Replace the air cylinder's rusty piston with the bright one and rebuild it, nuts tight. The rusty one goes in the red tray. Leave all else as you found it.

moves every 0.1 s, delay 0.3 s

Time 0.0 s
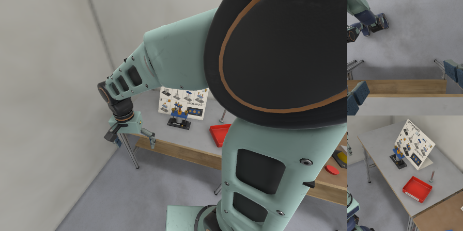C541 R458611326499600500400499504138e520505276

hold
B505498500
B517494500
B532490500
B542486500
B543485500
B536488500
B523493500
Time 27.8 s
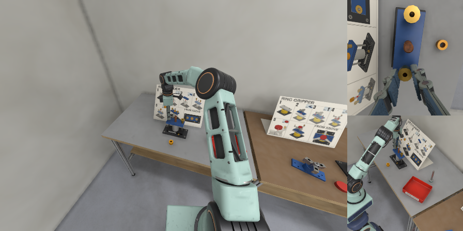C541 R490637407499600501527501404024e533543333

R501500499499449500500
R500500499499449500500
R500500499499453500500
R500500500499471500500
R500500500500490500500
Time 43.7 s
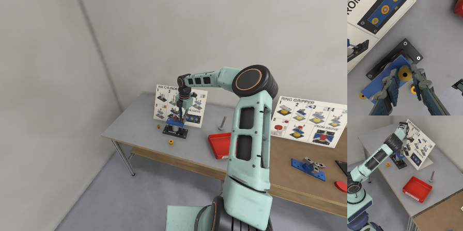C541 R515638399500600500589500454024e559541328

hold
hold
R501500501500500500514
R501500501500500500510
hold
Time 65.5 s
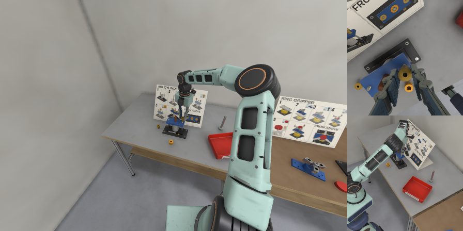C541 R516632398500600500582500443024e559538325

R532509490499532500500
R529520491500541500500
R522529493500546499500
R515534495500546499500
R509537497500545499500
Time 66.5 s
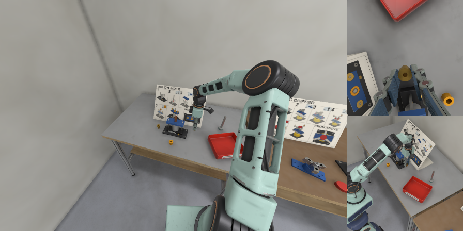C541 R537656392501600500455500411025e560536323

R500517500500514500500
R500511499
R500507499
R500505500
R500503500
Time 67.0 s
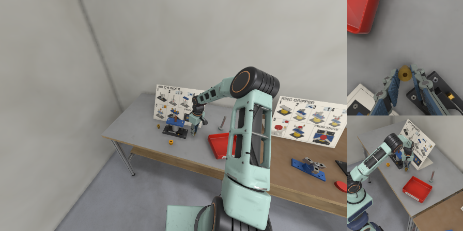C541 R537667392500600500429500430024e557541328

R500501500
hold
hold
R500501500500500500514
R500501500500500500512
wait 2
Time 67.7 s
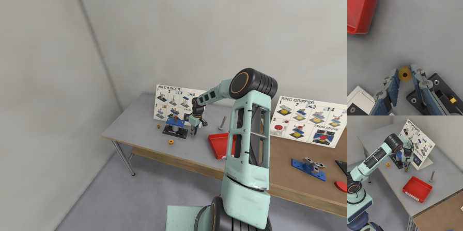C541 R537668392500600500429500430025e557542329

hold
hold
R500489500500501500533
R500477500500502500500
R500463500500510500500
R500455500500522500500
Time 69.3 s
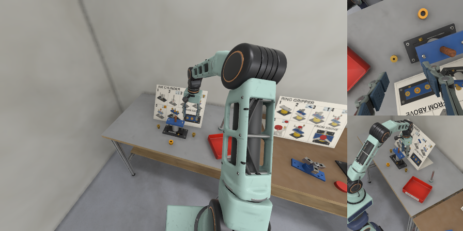C541 R522624397501600500416500554070e536525317

R474518507501550500500
R492526502501548500500
R501531500501539500500
R501533500501528500500
R500529500501515500500
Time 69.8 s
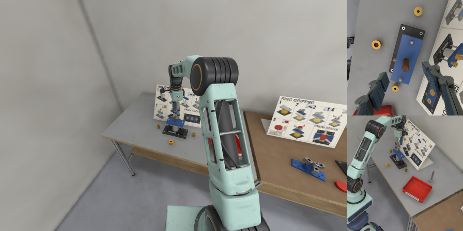C541 R503629403501600499495501600070e522532323

R501524499
R501516500
R500511500
R500505500
hold
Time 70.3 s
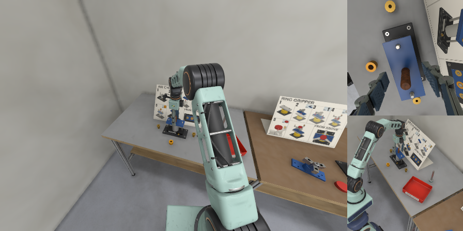C541 R503645403500600500530500595070e519537327

hold
hold
R500500500500500500476
hold
hold
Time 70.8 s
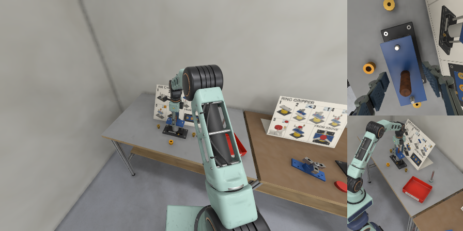C541 R503647403500600500530500596070e519537327

hold
hold
hold
R500498500500500500492
R500491500
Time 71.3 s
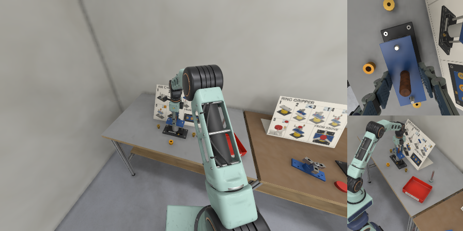C541 R503647403500600500530500596053e519537327

R500482500
R499476500
R500474500
R500473500
R500473500
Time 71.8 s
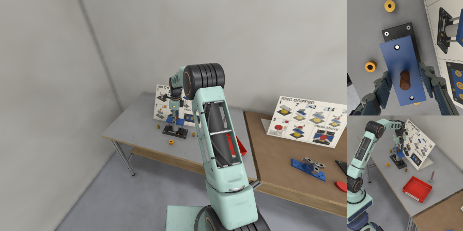C541 R503640403500600500530500596053e519535325

R500474500
R497477499
R486481493e499492492
R474486485
R465492479
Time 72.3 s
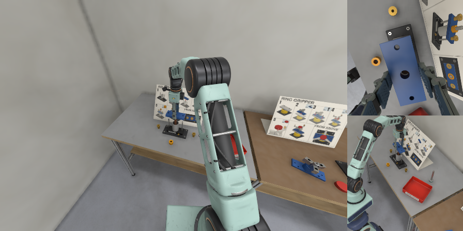C541 R502626402500600500530500596053e520530321

R460498477
R458506476
R459513476
R465524479
R471534483
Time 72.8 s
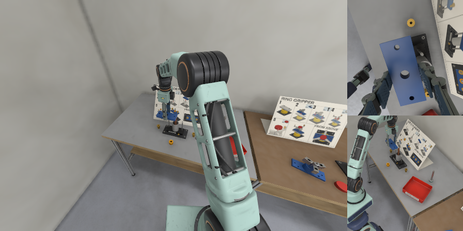C541 R484624392501600500530500596053e513526315

R481542489
R488546492
R495547497
R498547498
R500548499e495521516
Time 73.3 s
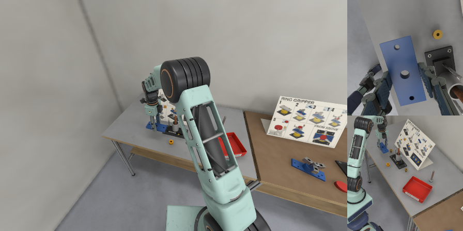C541 R469647383501600499530500595053e504531317

R501544500
R501533500
R500521500
R500513499
R500508500
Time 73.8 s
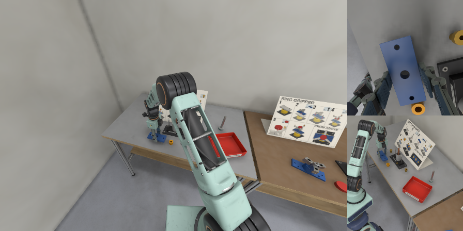C541 R469669383501600499530501595053e501543325

R500503500
hold
hold
R500501500501500500515
R500501500500500500512
hold
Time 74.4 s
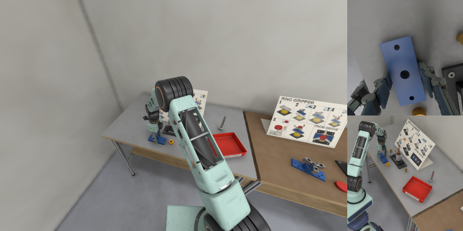C541 R469673384500600500530500595053e500545326

hold
hold
hold
hold
hold
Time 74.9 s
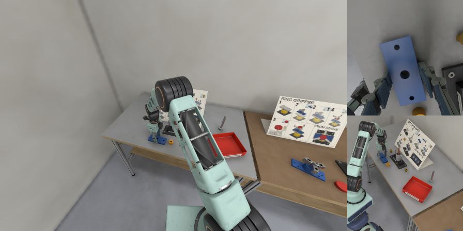C541 R469673384500600500530500595059e500545326

hold
hold
R500489500
R500475500
R500461500
R500452500500500500500
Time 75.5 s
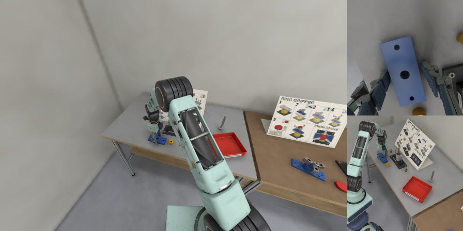C541 R469671383501600500530500595066e500544325

R501448501
R502447502
R507448505e514481487
R514450509e517484490
R524457514
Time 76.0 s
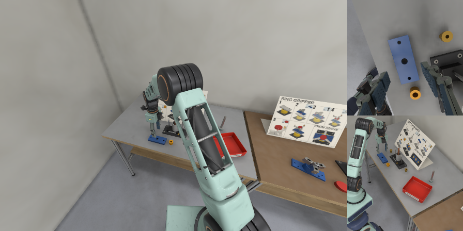C541 R470646384500600500530500596066e504531317

R533465519
R540478523
R544490526
R544500526
R540505524
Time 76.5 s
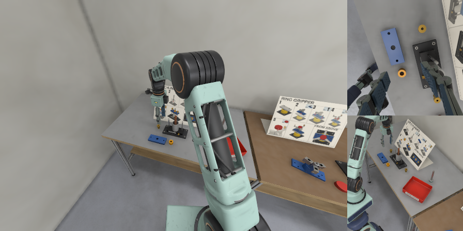C541 R484624392500600500529500596066e514526315

R529514517
R517521510
R507525504
R502524501
R500519500
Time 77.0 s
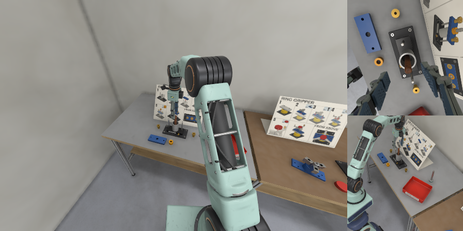C541 R503630403500600500530500596066e520531322

R499511500
R499505499
hold
R500500500
hold
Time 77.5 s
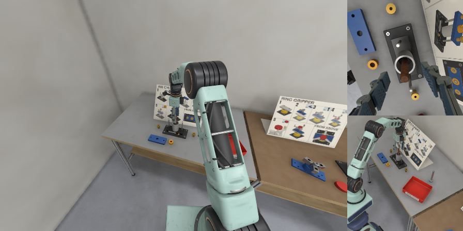C541 R503638403500600500530500596066e520534325

R500500500500500500460
R500500500500500500460
R500500500500500500460
R500500500500500500460
R500500500500500500470
hold
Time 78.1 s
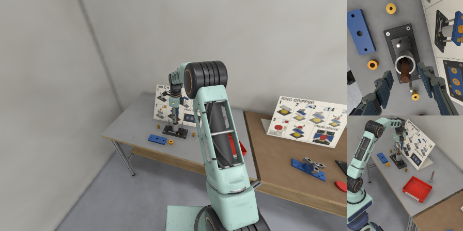C541 R503638403500600500530500596039e520534325

hold
hold
R500498500
R500489500
R500479500
R500471500
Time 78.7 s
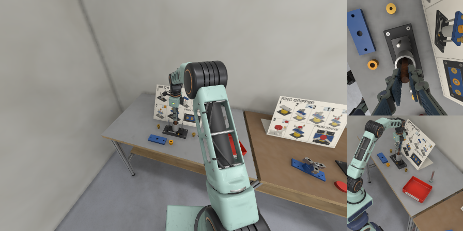C541 R503638403500600500530500596015e520534324

R500467500
R500467500
R501468500
R506469498
R514470495
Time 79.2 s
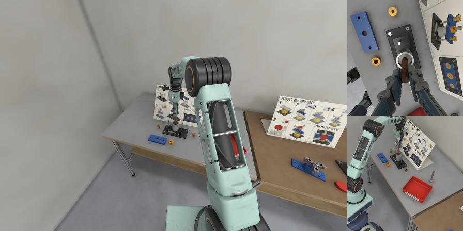C541 R503623403500600500529500596015e520529321

R529480490
R543492485
R550498482
R551498481e523486484
R551499481
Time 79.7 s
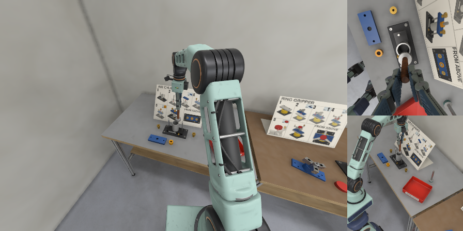C541 R515611399500600501529499596015e526522314

R551499481499500500500
R552499481
R552499481
R552500481
R551502481
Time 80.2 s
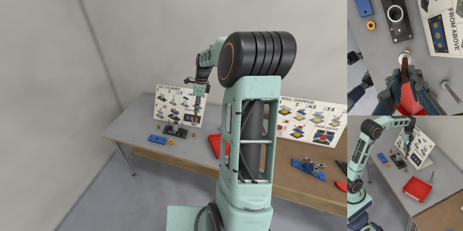C541 R540611390500600500529500596015e537516305

R549509481
R546518483
R536529487
R526537490
R515534494
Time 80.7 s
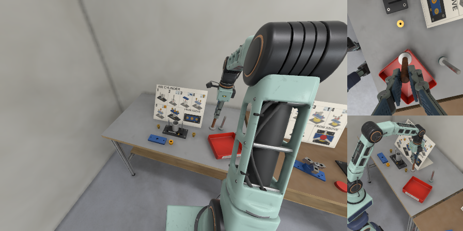C541 R571615378500600500529500596015e545514301

R505524498500500500500
R501511499
R500503499
R500499500
hold
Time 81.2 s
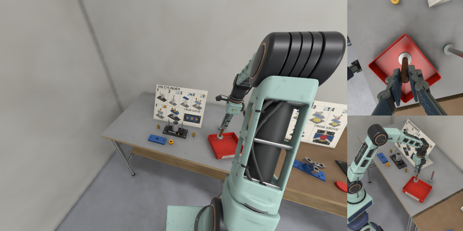C541 R578630376500600500530500596015e549517306

hold
hold
R500507500
R500515500
R500521499
R500523499
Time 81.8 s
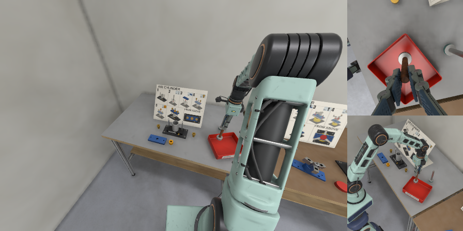C541 R578631376500600500530500596015e549518306

R500520500
R499516500
R499511500
R500507499
hold
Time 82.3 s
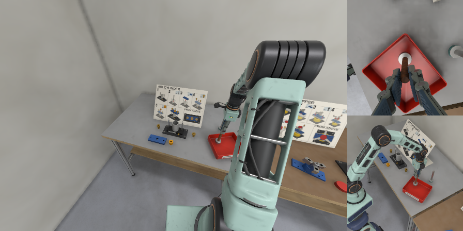C541 R579642376500600500530500595015e551522311

R500500500
hold
hold
R500500500500500500529
hold
